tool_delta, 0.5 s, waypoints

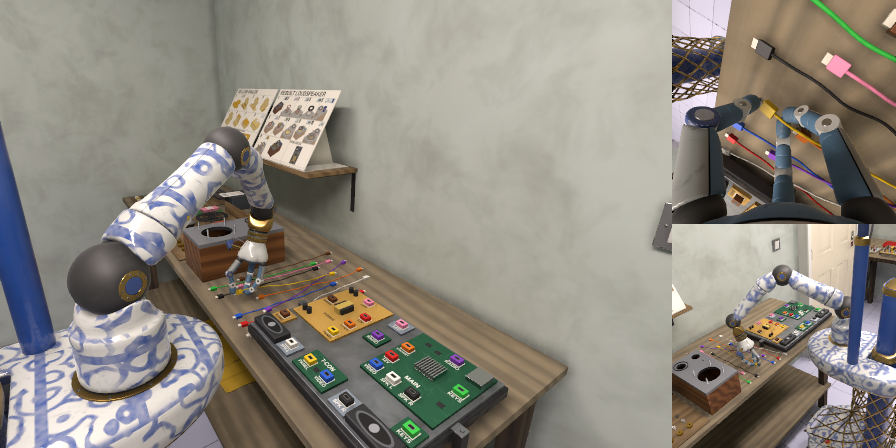R -253 558 998, -20 95 -25, 79 30 53, 20, tips 0 -39 147, 7 3 146, -7 3 146. Base. Camera 588, 1 33 95, 100 -2 0

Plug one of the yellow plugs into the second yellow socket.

R493472496565499492498t500500500i499500499m502500499 B500500500
